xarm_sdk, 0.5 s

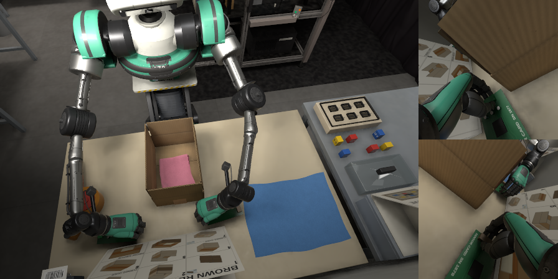R 611 -170 831, 1 0 -100, -1 100 0, 10, tips 17 32 124, 22 58 126, 4 57 125, -12 55 122, -27 53 109. L 605 97 833, 0 1 -100, -7 100 1, 11, tips 16 -34 124, 21 -60 125, 4 -60 125, -13 -59 121, -27 -57 109. Base. Camera 818 66 1711, -50 9 -86, 17 99 0
right.set_servo_cartesian([610.9, -170.3, 830.8, 179.8, 0.3, -179.4])
right.set_gripper_position(92)
right.move_thumb(16.6, 31.7, 124.0)
right.move_index(21.8, 57.6, 125.7)
right.move_middle(3.6, 56.6, 125.0)
right.move_ring(-12.4, 55.2, 121.7)
right.move_little(-27.2, 53.4, 109.4)
left.set_servo_cartesian([604.6, 97.0, 833.2, 179.5, 0.1, -176.2])
left.set_gripper_position(94)
left.move_thumb(15.7, -34.4, 124.4)
left.move_index(20.8, -60.1, 125.5)
left.move_middle(3.6, -59.8, 125.3)
left.move_ring(-12.6, -59.2, 121.2)
left.move_little(-27.4, -57.0, 109.1)
base.move(0.0, 0.0, 0.0)

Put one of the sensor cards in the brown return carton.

right.set_servo_cartesian([607.3, -170.0, 861.2, 179.8, 0.2, -179.3])
right.set_gripper_position(0)
right.move_thumb(16.1, 53.7, 115.9)
right.move_index(20.5, 44.2, 120.4)
right.move_middle(4.0, 50.5, 122.2)
right.move_ring(-12.7, 52.3, 120.5)
right.move_little(-27.3, 53.0, 108.7)
left.set_servo_cartesian([605.2, 97.0, 860.6, 179.5, 0.0, -176.1])
left.set_gripper_position(0)
left.move_thumb(16.7, -57.4, 115.4)
left.move_index(20.1, -47.6, 121.3)
left.move_middle(3.9, -55.0, 123.5)
left.move_ring(-12.0, -56.7, 120.1)
left.move_little(-27.5, -56.9, 109.0)
base.move(0.2, 0.1, 0.0)
